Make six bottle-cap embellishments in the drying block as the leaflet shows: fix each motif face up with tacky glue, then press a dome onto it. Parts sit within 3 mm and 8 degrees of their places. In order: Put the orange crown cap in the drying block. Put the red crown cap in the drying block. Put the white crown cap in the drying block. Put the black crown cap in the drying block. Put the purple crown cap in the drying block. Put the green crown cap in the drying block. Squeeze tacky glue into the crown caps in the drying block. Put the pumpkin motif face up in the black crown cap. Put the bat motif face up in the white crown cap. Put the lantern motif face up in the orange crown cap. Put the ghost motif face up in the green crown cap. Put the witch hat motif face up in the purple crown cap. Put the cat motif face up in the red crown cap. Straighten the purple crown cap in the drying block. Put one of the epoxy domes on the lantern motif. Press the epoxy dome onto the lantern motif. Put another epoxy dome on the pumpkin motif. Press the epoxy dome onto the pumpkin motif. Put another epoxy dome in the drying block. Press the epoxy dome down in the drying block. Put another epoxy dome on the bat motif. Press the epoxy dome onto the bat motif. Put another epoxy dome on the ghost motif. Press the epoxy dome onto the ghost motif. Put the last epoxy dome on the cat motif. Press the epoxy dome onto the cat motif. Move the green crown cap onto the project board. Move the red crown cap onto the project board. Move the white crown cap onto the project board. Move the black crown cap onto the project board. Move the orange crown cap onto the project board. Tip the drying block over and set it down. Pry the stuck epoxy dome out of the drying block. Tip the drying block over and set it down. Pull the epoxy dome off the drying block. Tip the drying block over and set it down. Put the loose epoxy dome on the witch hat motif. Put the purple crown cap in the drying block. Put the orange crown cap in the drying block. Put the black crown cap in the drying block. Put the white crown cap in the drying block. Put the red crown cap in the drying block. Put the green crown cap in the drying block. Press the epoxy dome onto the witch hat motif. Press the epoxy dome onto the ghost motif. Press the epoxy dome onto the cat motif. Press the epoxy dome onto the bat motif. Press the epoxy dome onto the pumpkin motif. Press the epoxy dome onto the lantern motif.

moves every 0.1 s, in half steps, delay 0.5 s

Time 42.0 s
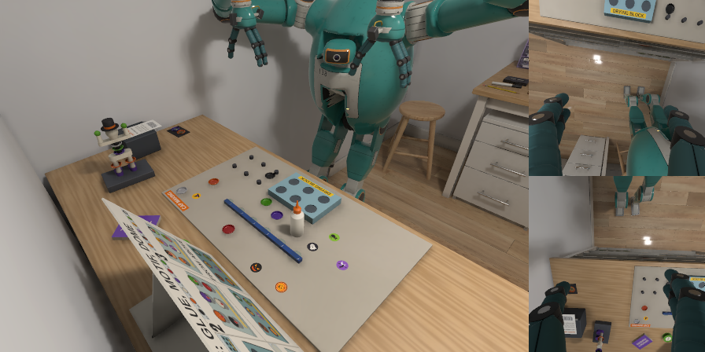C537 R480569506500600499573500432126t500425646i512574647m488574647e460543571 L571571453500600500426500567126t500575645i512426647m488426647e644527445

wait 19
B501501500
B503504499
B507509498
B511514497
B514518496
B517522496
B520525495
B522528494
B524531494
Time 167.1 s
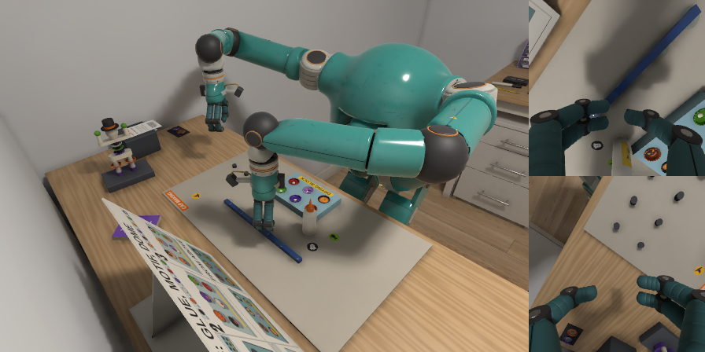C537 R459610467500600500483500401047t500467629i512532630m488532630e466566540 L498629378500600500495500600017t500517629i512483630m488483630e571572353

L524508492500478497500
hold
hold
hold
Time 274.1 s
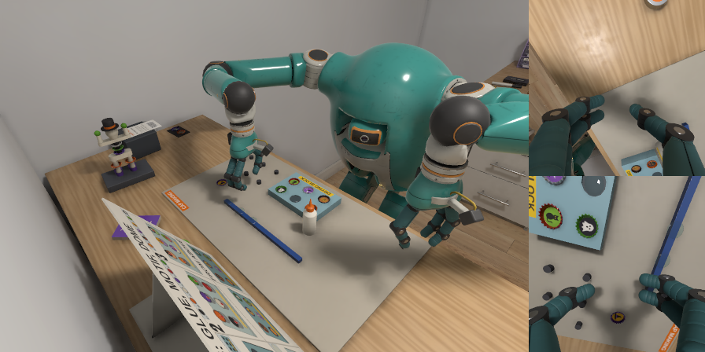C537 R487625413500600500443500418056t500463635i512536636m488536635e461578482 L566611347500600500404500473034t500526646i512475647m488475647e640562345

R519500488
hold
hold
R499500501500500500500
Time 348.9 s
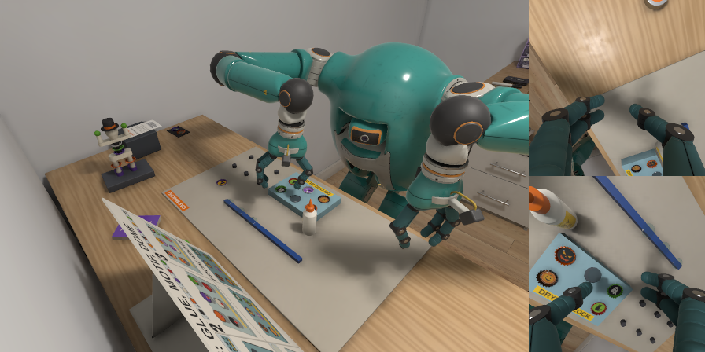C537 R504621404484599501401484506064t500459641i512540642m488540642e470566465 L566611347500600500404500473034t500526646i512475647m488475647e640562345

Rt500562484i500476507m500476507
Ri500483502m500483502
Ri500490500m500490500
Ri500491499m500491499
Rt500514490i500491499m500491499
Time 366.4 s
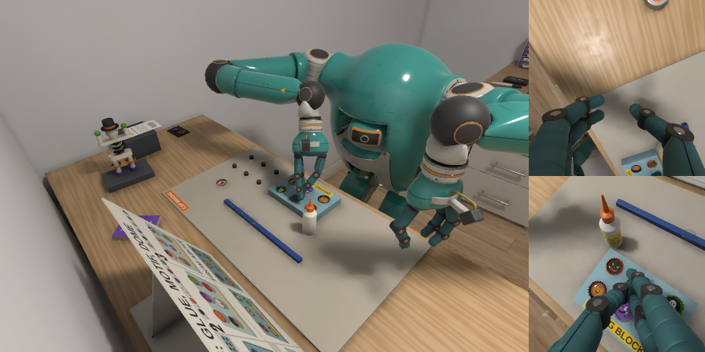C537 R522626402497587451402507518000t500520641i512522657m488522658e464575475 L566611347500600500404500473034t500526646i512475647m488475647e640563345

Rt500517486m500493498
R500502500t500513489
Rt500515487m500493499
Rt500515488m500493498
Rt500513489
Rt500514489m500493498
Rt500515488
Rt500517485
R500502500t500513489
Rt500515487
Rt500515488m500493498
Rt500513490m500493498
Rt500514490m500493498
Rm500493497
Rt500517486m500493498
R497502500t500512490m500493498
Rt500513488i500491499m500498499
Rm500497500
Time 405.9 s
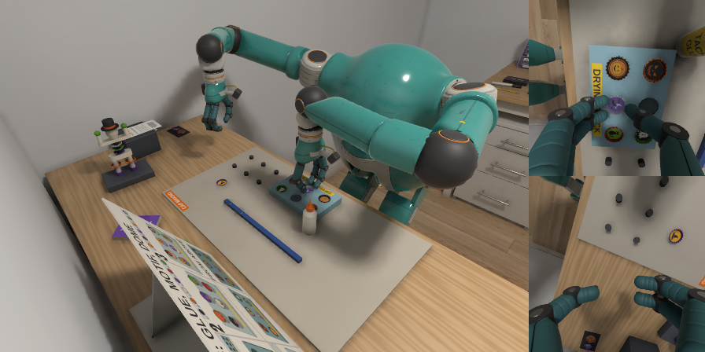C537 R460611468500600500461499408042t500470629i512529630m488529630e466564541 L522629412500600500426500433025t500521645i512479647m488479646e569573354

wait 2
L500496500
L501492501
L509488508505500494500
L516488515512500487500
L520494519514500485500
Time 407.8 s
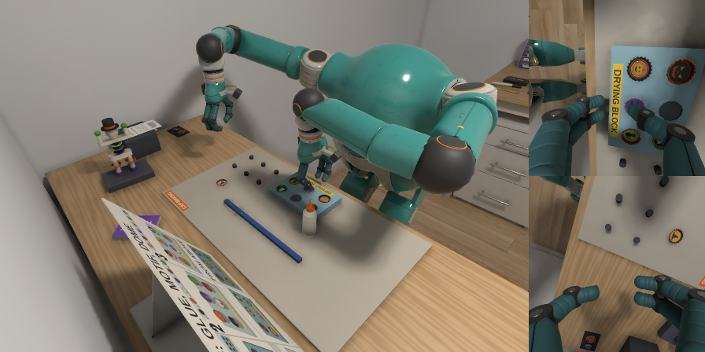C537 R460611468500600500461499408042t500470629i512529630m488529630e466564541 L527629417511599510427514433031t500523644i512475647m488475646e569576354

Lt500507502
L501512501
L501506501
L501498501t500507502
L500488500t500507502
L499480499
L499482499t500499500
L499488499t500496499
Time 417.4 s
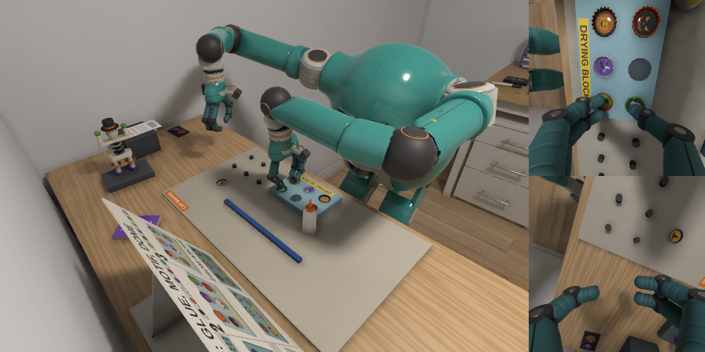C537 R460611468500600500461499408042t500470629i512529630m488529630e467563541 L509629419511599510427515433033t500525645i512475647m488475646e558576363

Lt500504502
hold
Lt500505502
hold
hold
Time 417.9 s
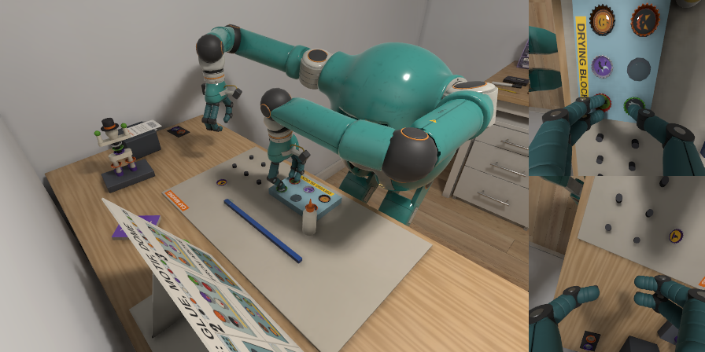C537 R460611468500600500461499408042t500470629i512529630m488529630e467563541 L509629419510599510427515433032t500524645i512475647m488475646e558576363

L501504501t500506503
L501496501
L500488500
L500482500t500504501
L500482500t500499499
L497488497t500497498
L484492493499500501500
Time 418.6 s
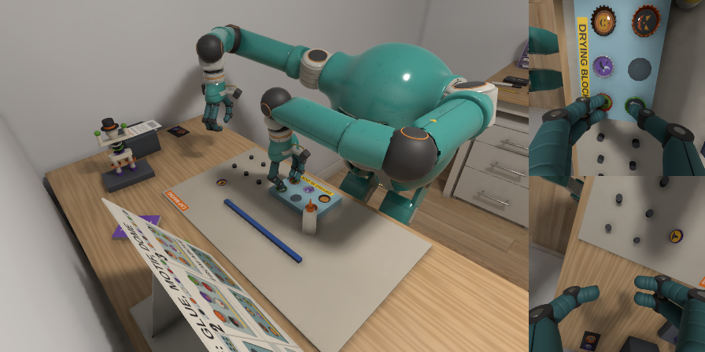C537 R460611468500600500461500408042t500470629i512529630m488529630e467564541 L509628419511599510427515434034t500527646i512475647m488475646e558576363

L467494491497500503500t500498499
L440496482495500506500
L414500472493500507500
L400506469492500509500
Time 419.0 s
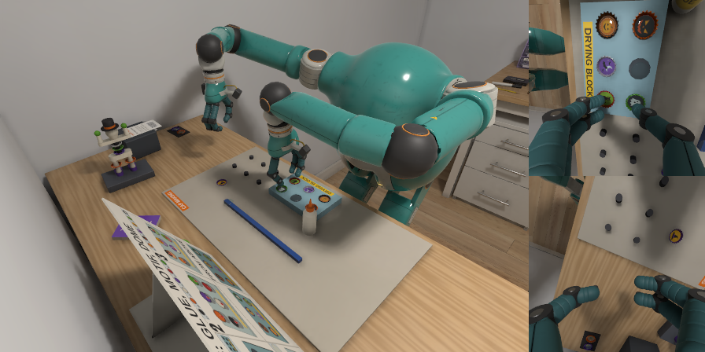C537 R460611468500600500461499408042t500470629i512529630m488529630e467563541 L509625419511599511427516434036t500528646i512475647m488475646e558574363

L396512468492500509500
L398520468490502510500
L406528469490502510500
L428522477493500507500
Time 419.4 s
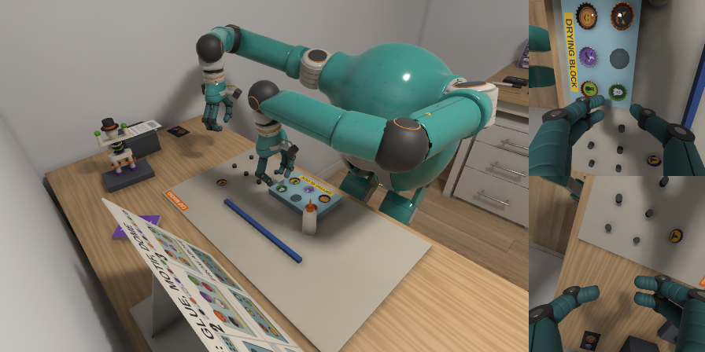C537 R460611468500600500461499408042t500470629i512529630m488529630e467563541 L497624415508599508426511433034t500527646i512475647m488475646e554573368

L453516486496500507500
L477508492
hold
hold
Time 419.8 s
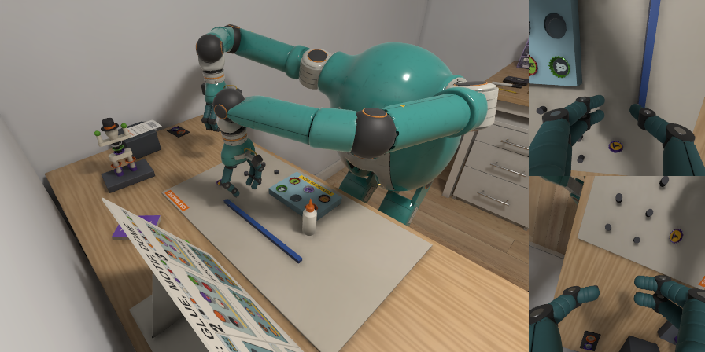C537 R460611468500600500461500408042t500470629i512529630m488529630e467563541 L475628408503600502426503433034t500527646i512475647m488475646e544574382

hold
L499514501
L497526500499498499500
L499524499
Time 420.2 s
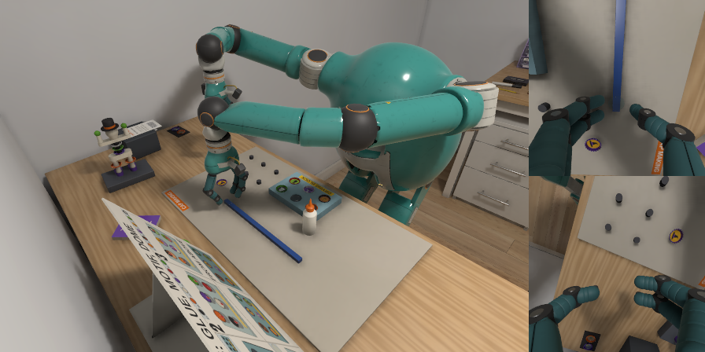C537 R460611468500600500461499408042t500470629i512529630m488529630e467563541 L469630406500600500425500433034t500527646i512475647m488475646e541575388

L500514500
hold
hold
Lt500496500i500504500m500503500
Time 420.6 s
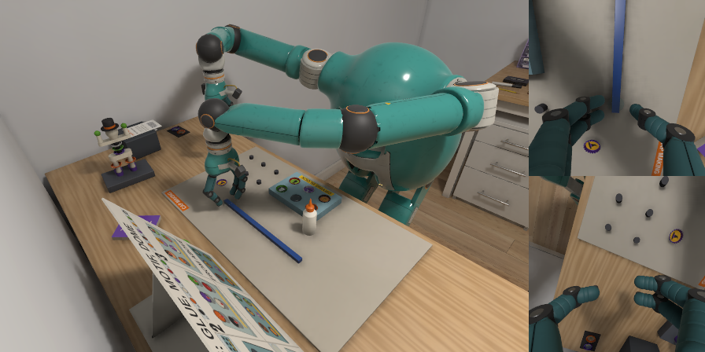C537 R460611468500600500461499408042t500470629i512529630m488529630e467563541 L469632406500600500426500433034t500527646i512475647m488475646e541576387

Lt500489500i500511500m500511500
Lt500497499i500503500m500502500
L499502499t500496498i500505499m500503499
Lt500495499i500504499m500503499
Lt500495499i500505499
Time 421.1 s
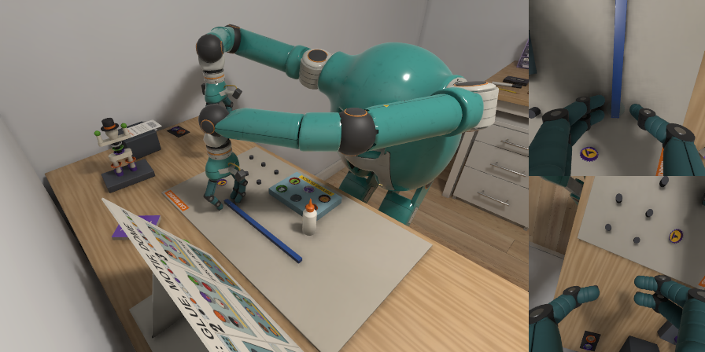C537 R460611468500600500461499408042t500470629i512529630m488529630e467563541 L469635406500600499426500433034t500527646i512475646m488475646e541578388

hold
hold
L500484500
L503466500
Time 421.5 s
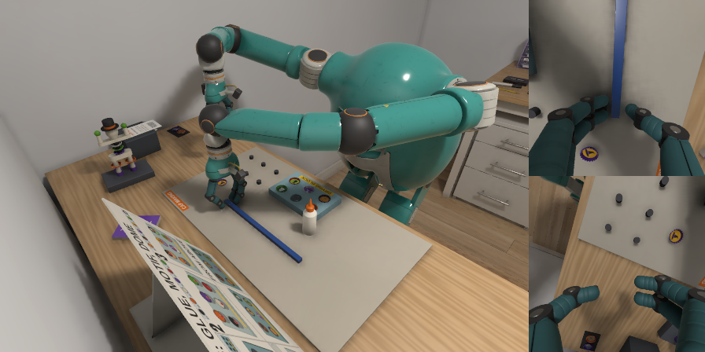C537 R460611468500600500461499408042t500470629i512529630m488529630e467563541 L469635406500600500426500433023t500521645i512480646m488480646e541578388

L516456507
L536460514
L563476523
L586492531
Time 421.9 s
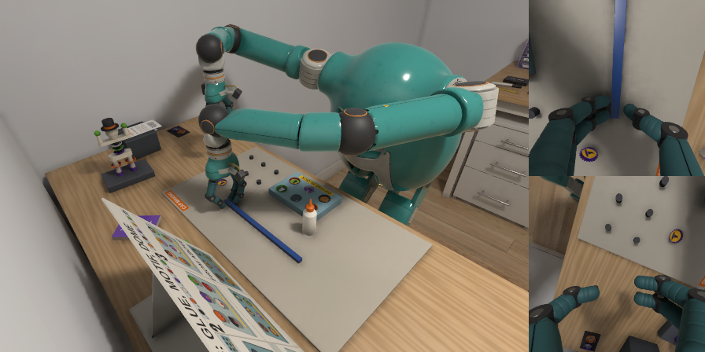C537 R460611468500600500461500408042t500470629i512529630m488529630e467563541 L469634406501600499426500433018t500518645i512483646m488483646e541577388

L602502538501500499500
L613502543
L616502546
L612500544e536488462
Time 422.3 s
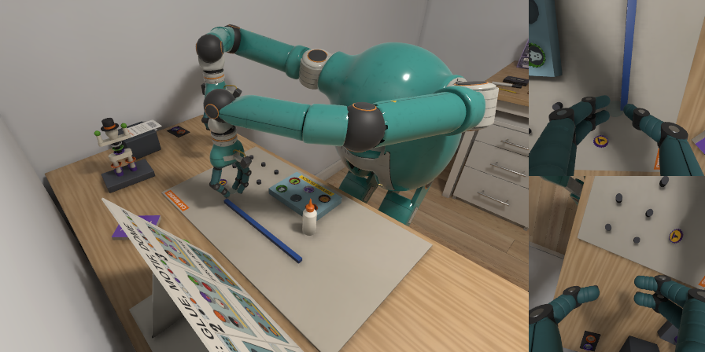C537 R460611468500600499461499408042t500470629i512529630m488529630e467563541 L474626408500600499426499433018t500518645i512483646m488483646e543573384

L589500534
L559500522
L532502513
hold
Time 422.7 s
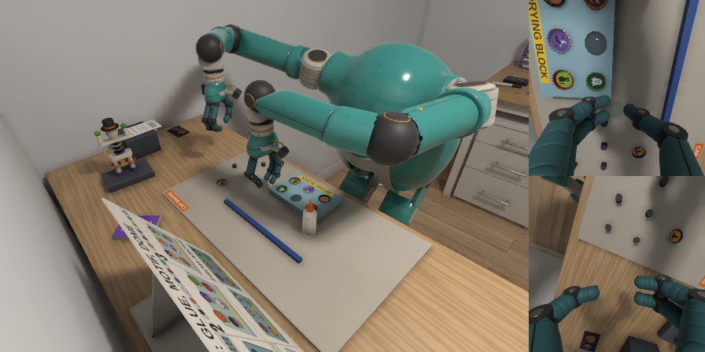C537 R460611468500600499461499408042t500470629i512529630m488529630e467563541 L499626418499600499426498433018t500518645i512483646m488483646e555572367

hold
L499510499501500499500
L497518497
L497516497501500499500
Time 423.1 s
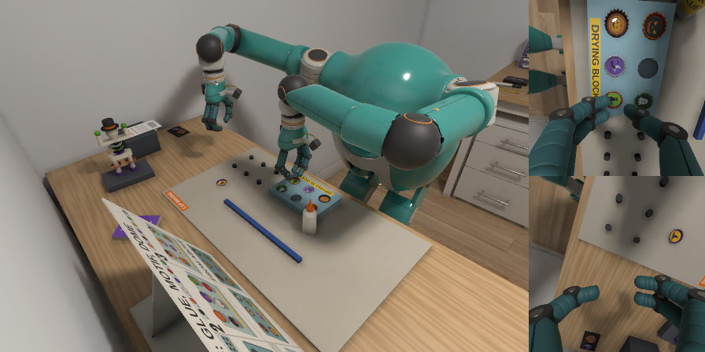C537 R460611468500600500461499408042t500470629i512529630m488529630e467563541 L514626423499600499426499433018t500518645i512483646m488483646e559570363

L499510499
L500506500
hold
hold
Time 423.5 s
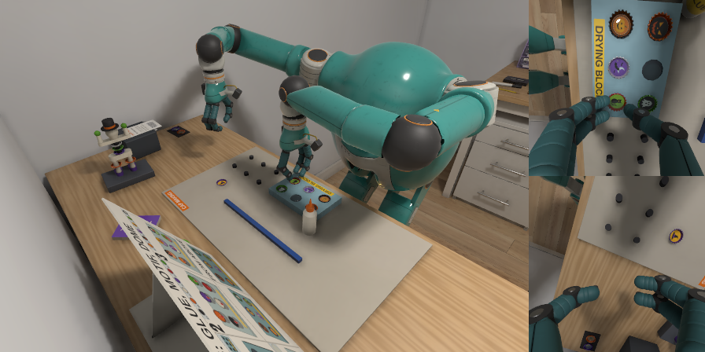C537 R460611468500600500461499408042t500470629i512529630m488529630e467563541 L513628423500600500426500433018t500518645i512483646m488483646e559572363

Li500501500
Lt500499500m500501500
Lt500501500i500499500m500499500
Lt500502500i500498500m500498500
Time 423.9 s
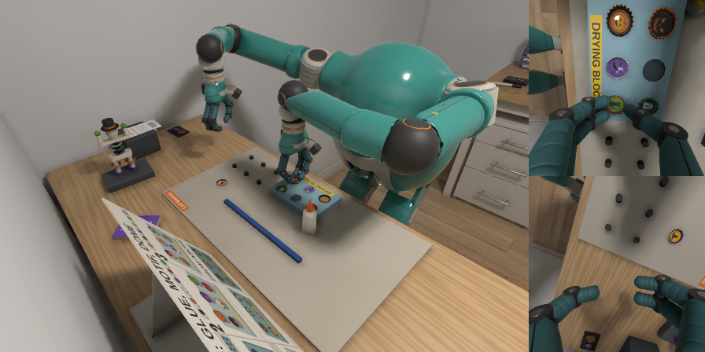C537 R460611468500600500461499408042t500470629i512529630m488529630e467563541 L513629423501600500426501433018t500518645i512483646m488483646e559572363

Lt500504500i500496500m500496500
Lt500504500i500495500m500495500
Lt500505500i500494500m500494500
hold
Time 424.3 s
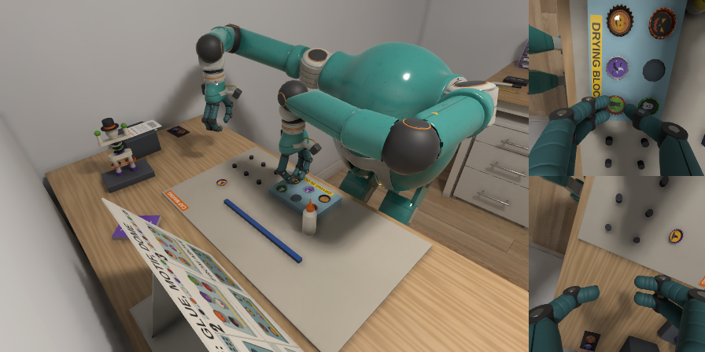C537 R460611468500600500461499408042t500470629i512529630m488529630e467563541 L513629423501600500426501433019t500519645i512483646m488483646e559572363

Lm500497501
Lt500502501
hold
hold
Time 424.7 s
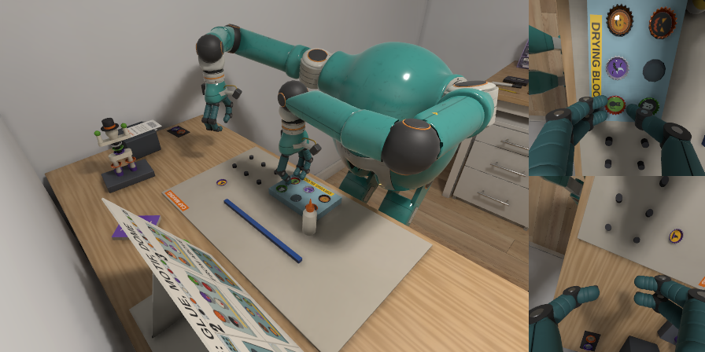C537 R460611468500600500461499408042t500470629i512529630m488529630e467563541 L513629423501600500426501433028t500523645i512478646m488478646e559572363

hold
L500496500
L501492501
L509488508505500494500
L518486516512500487500
L520494519514500485500
L522502518514500485500
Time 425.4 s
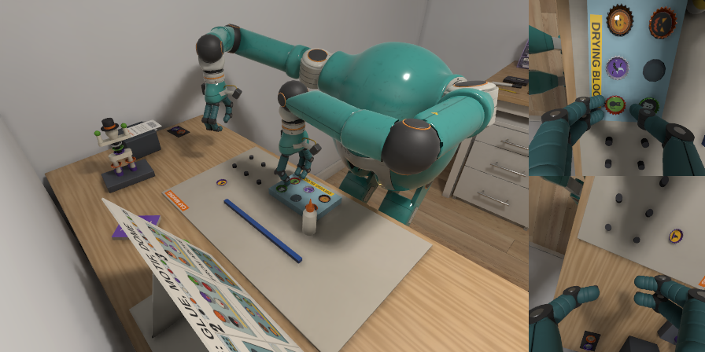C537 R460611468500600500461499408042t500470629i512529630m488529630e467563541 L513629423501600500426501433034t500526646i512475646m488475647e559572363

L515510511
L504516504503500497500
L500516500
L500514500
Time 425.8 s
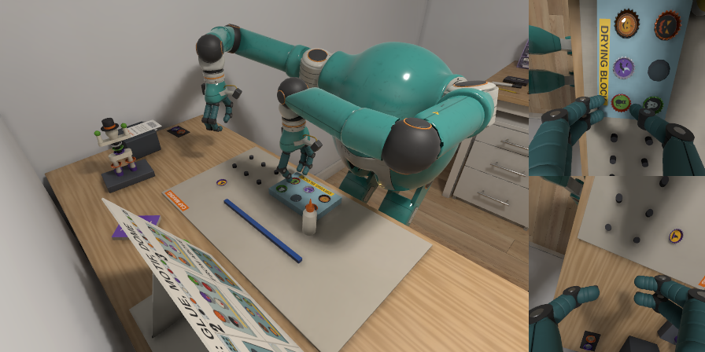C537 R460611468500600500461499408042t500470629i512529630m488529630e467563541 L516627425507600506426509433034t500526646i512475646m488475647e559573363

L501514501t500501500
hold
L501512501t500502501
L501512501t500503502
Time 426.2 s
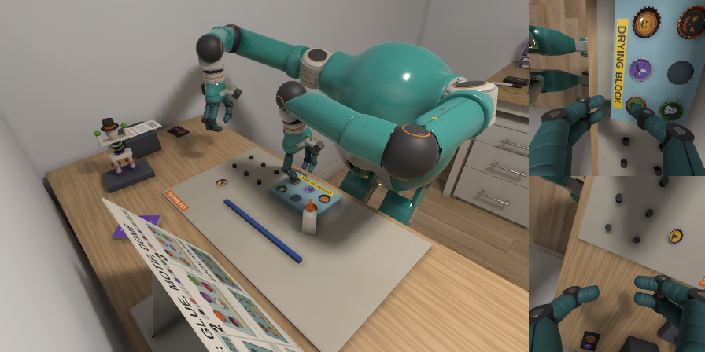C537 R460611468500600500461499408042t500470629i512529630m488529630e467563541 L518629427512599511427516433034t500526645i512475646m488475647e559575363

hold
hold
L501504501t500504502
R500500497 L501496501
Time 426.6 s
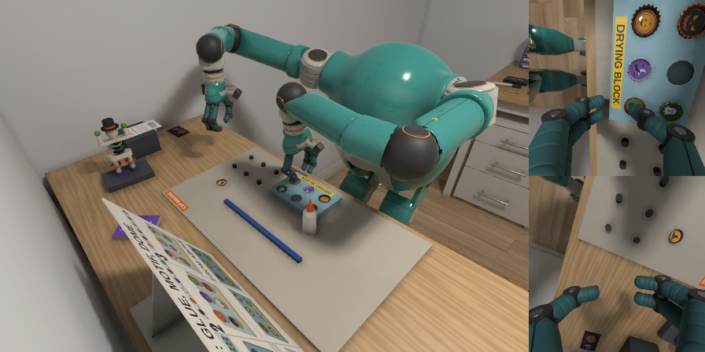C537 R460611468500600500461500408042t500470629i512529630m488529630e467563541 L518629427511599510427515433032t500524644i512475646m488475647e559575363

R509504487500498500500 L500488500t500504502
R523508472500496500500 L500480500
R542516449500492500500 L500472500t500499500
R560524427500488500500 L500464497t500498499
R569528417500486500500 L508452483500502500500
R574530413500486500500 L520442464499506501500
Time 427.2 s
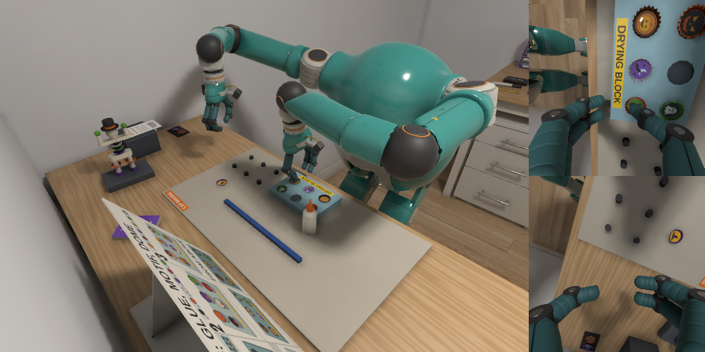C537 R460611467500600500462500408042t500470629i512529630m488529630e466564540 L518628427512599511427516434036t500528646i512475646m488475647e559575363

R574528413500486500500e482522387 L539448435497512503500
R574528413499486499500e492518388 L552462409499516504500
R573528410499486499500e500520385 L563480395497518506500
R572528411500486500500e510518384 L566494389497518506500
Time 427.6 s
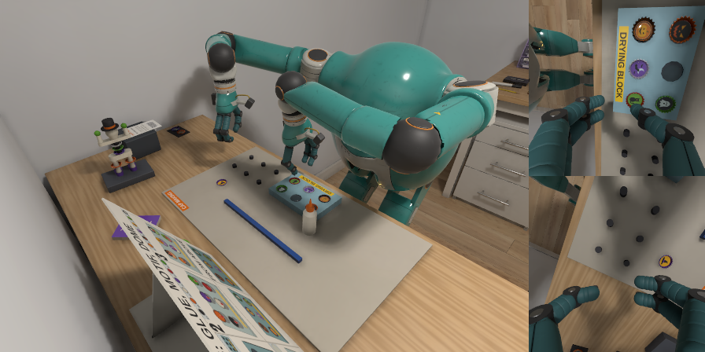C537 R470615454500600500468500405042t500470629i512529630m488529630e462566530 L519621427512599511427516434035t500527646i512475646m488475647e559572363

R571530416500486500500 L566502389499518504500
R567526423499488499500 L566500389497518506500
R549520442499490499500 L566500389496518504500
R530512465 L564500390496520504500e623496483
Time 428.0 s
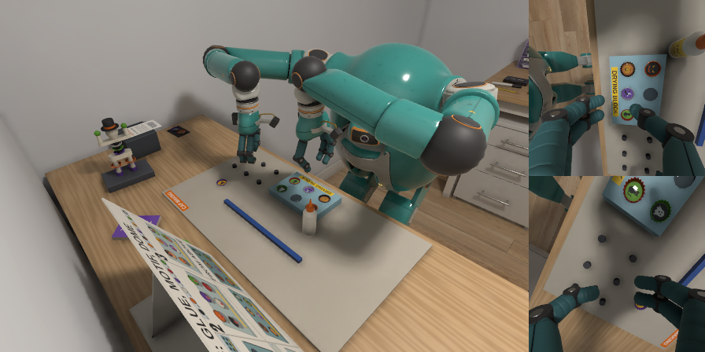C537 R488622432500600500480500402042t500470629i512529630m488529630e458573500 L530611408509599508419512442034t500526646i512475646m488475647e576567350

R514506483 L564500390496520504500
R504502496497498500500 L564500390496518504500
L562500393496518504500
R499500501500500500500 L558500400496518504500
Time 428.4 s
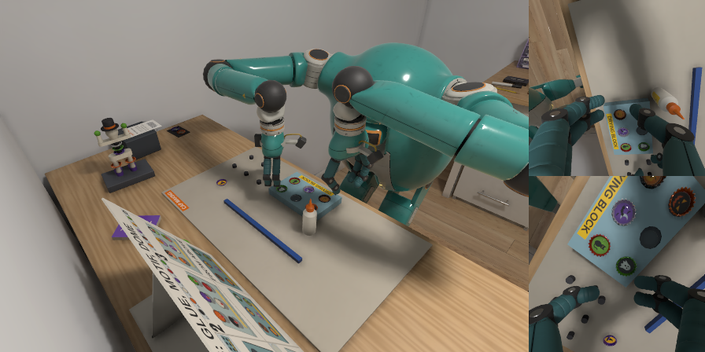C537 R502628416500600501489501401042t500470629i512529630m488529630e462577478 L544611383505600505412507454034t500526646i512475646m488475647e603569341

L544500426496514502500
R500500500 L527500454496508502500
L512500478
hold
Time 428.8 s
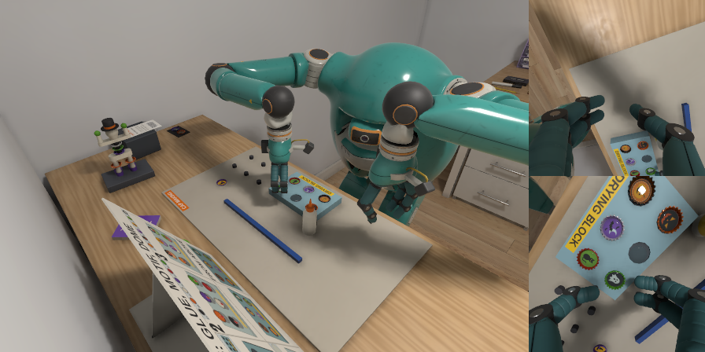C537 R504628414500600500490500400042t500470629i512529630m488529630e463577476 L558611358502600503406503467034t500526646i512475646m488475647e629568341

hold
hold
R501514501
R503528506
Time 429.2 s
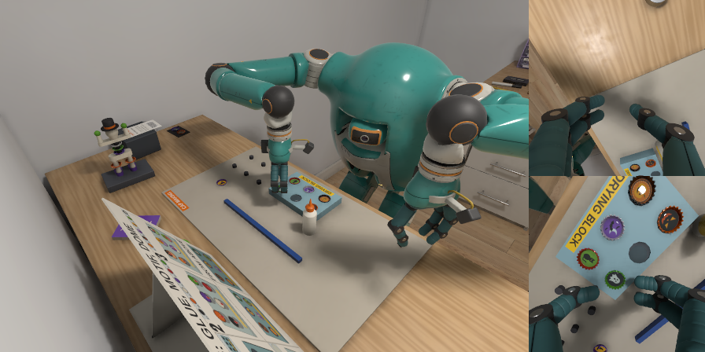C537 R504628414500600500490500400042t500470629i512529630m488529630e463577476 L565611347500600500404500473034t500526646i512475646m488475647e639566344

R503528506500498500500
R501518501
R500510500
hold
hold
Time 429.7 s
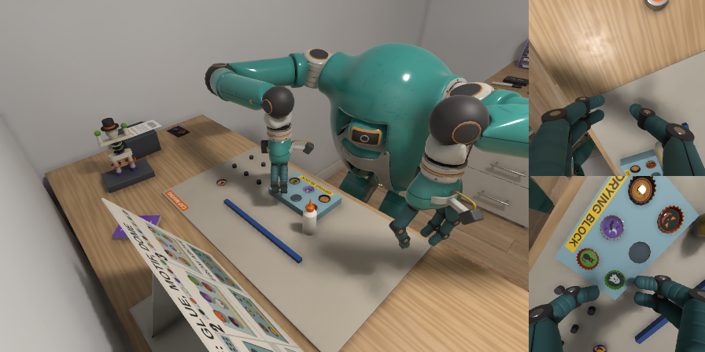C537 R504631414500600500490500400042t500470629i512529630m488529630e463579476 L566611347501600500404501473034t500526646i512475646m488475647e639566344

Rt500509500i500492501m500492501
Rt500513500i500489501m500489501
Ri500488500m500488500
R500502500t500508500i500493500m500495500
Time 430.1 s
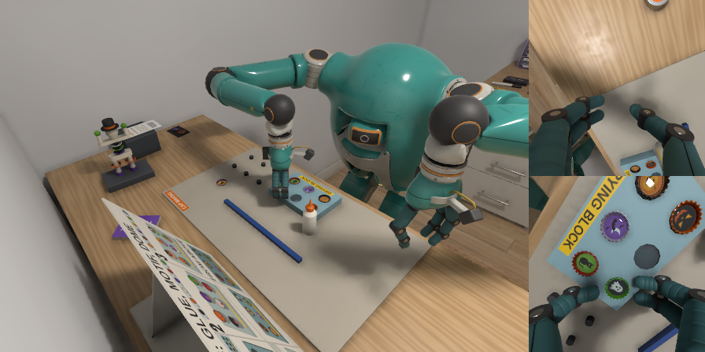C537 R504634414500600500491500400041t500470629i512529630m488528630e463580476 L566611347501600500404501473034t500526646i512475646m488475647e639566344

Rt500494500i500499500m500500499
Rt500496499i500499499m500499499
Rt500497498i500498498m500498499
Rt500502498i500496498m500496499
Rt500503499i500496499
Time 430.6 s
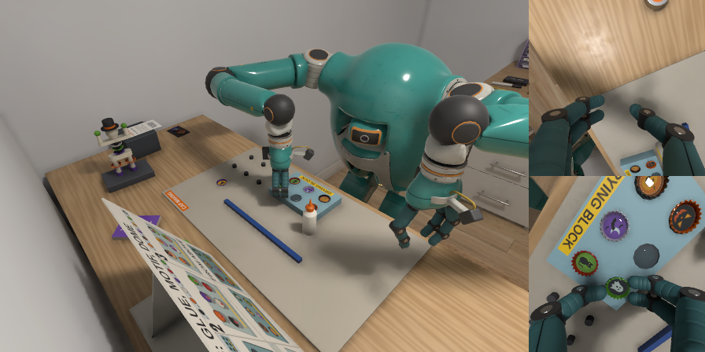C537 R504634414500600500491500400022t500480630i512520631m488519631e463580476 L566611347501600500404501473034t500526646i512475646m488475647e639566344

Ri500497500m500497500
Ri500497500m500497500
hold
hold
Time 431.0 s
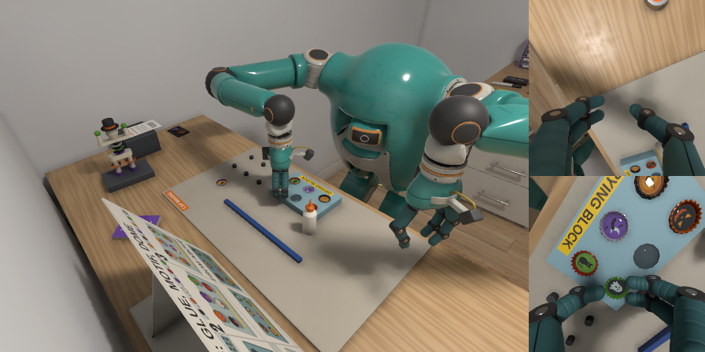C537 R504634414500600500491500400024t500477629i512519630m488518630e463580476 L565611347501600500404501473034t500526646i512475646m488475647e639566344

hold
R500498500
R500494500
R500486500
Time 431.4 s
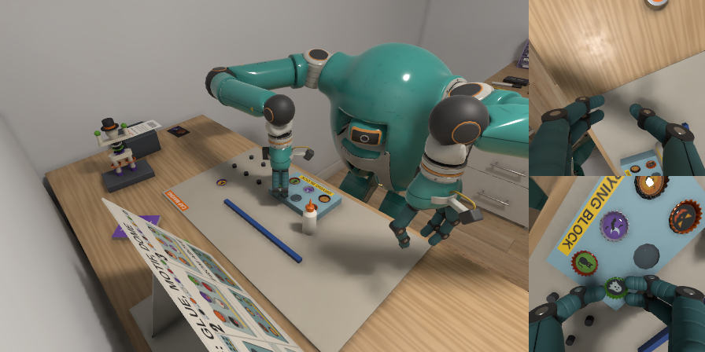C537 R504634414500600500491500400022t500478629i512517630m488517630e463580476 L566611347501600500404501473034t500526646i512475646m488475647e639566344

R500482500
R500486500
R497490500
R483492501
R463494501
R432496502
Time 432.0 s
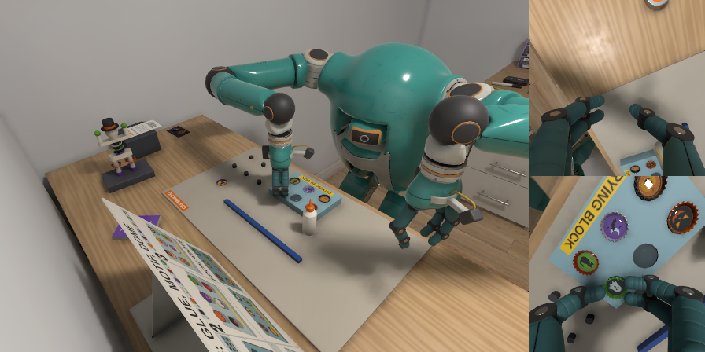C537 R504632414500600500491500400022t500477629i512517630m488516631e463580476 L565611347501600500404501473034t500526646i512475646m488475647e639566344

R405500502
R390502504
R386502505e489492541
R384504504
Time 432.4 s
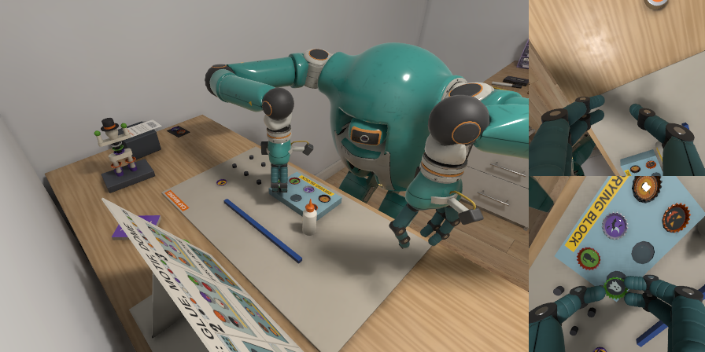C537 R502630414500600500491500400022t500477629i512517630m488516631e462578478 L566611347501600500404501473034t500526646i512475646m488475647e639566344

R385508502
R388516502
R397520505
R422518504
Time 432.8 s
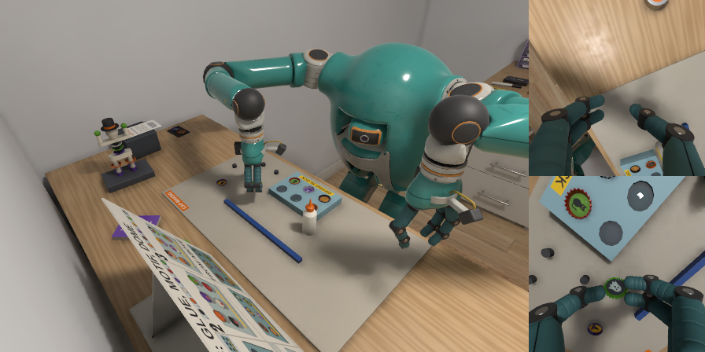C537 R481629415500600500491500400022t500477629i512517630m488516631e459578488 L565611347501600500404501473034t500526646i512475646m488475647e639566344

R452512502
R479506499
hold
hold
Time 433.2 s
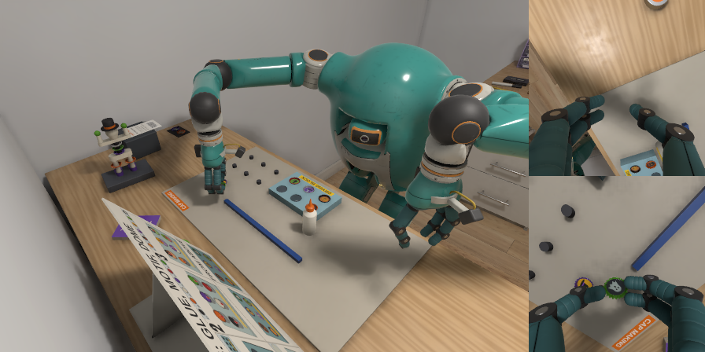C537 R456632416501600500491500400022t500477629i512517630m488516631e458580491 L565611347501600500404501473034t500526646i512475646m488475647e639566344

hold
R500510497
R500518497
R501518499500502500500
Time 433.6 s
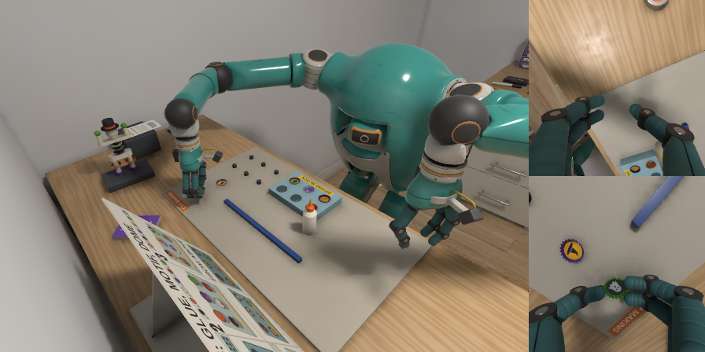C537 R447634417500600500491500400022t500477629i512517630m488516631e458580490 L566611347501600500404501473034t500526646i512475646m488475647e639566344

R501510499
R500506500
R500502500
hold
